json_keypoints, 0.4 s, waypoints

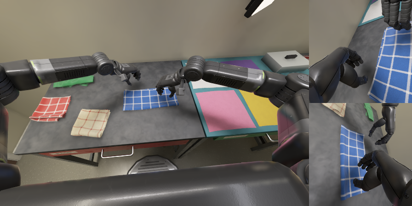R 440 -100 921, 3 -7 -100, 49 87 -5, 39, tips 15 20 124, 21 74 126, 4 74 125, -13 74 122, -27 76 110. L 553 69 918, 8 -7 -99, -67 74 -10, 38, tips 15 -20 124, 21 -74 125, 4 -74 126, -13 -74 122, -28 -76 109. Base. Head -5 56. Camera 71 -7 1411, 54 -5 -84, -9 -100 0
{"right": {"points": [437.3, -91.4, 1040.7, 425.8, -125.1, 922.4, 454.8, -74.1, 919.7], "thumb": [14.8, 19.9, 124.0], "index": [21.2, 73.7, 125.6], "middle": [3.7, 73.7, 125.4], "ring": [-12.6, 74.4, 121.8], "little": [-27.3, 75.9, 109.6]}, "left": {"points": [544.0, 77.6, 1037.3, 533.8, 91.0, 914.9, 572.7, 47.8, 920.9], "thumb": [14.9, -20.3, 124.3], "index": [21.0, -73.8, 125.2], "middle": [3.6, -73.8, 125.6], "ring": [-12.6, -74.4, 121.9], "little": [-27.6, -76.2, 109.3]}, "base": [0.0, 0.0, 0.000], "head": [-0.087, 0.976]}

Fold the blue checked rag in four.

{"right": {"points": [415.6, -48.4, 1014.0, 421.6, -78.6, 894.3, 430.8, -20.2, 894.6], "thumb": [14.9, 19.7, 124.0], "index": [21.2, 73.7, 125.5], "middle": [3.8, 74.1, 125.4], "little": [-27.2, 76.1, 109.6]}, "left": {"points": [523.9, 10.8, 1017.0, 525.5, 34.6, 895.8, 539.2, -22.1, 898.9], "thumb": [15.0, -20.5, 124.3], "ring": [-12.6, -74.4, 121.8], "little": [-27.5, -76.4, 109.3]}, "base": [0.0, -0.1, 0.000], "head": [-0.085, 0.976]}
